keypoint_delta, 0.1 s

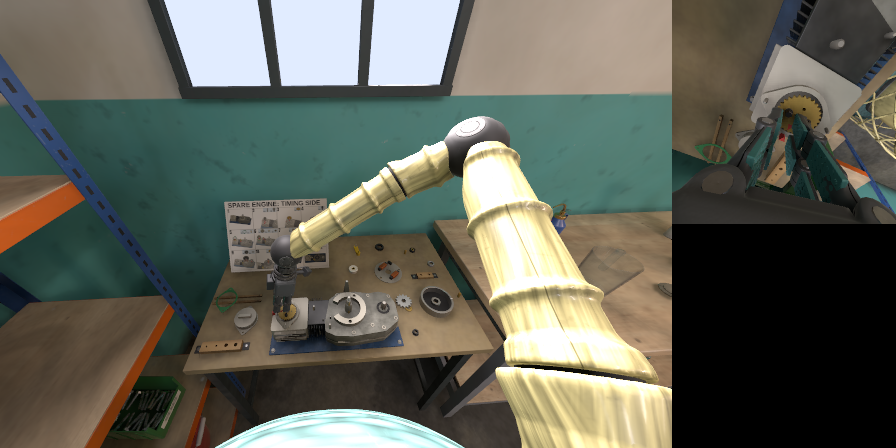R -175 645 413, -20 98 -5, 25 1 -97, 16. Camera 1576, 0 61 79, 100 0 0

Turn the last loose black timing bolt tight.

R499500503496501478519501489
